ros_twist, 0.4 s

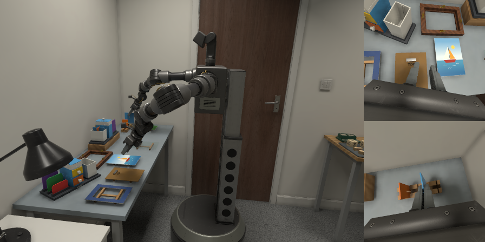R 726 -422 879, 58 2 -82, 5 -100 0, 2. L 492 375 885, 55 -15 -82, -27 -96 0, 26. Base. Camera 91 1504 1397, 8 -96 -28, -100 -9 3

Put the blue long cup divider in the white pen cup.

right_twist: {linear: {x: -0.148, y: 0.027, z: 0.160}, angular: {x: 0.00, y: 0.00, z: 0.14}}
right_gripper: {position: 0.000}
left_twist: {linear: {x: 0.000, y: 0.000, z: 0.000}, angular: {x: 0.00, y: 0.00, z: 0.00}}
left_gripper: {position: 0.026}
cmd_vel: {linear: {x: 0.000, y: 0.000}, angular: {z: 0.000}}
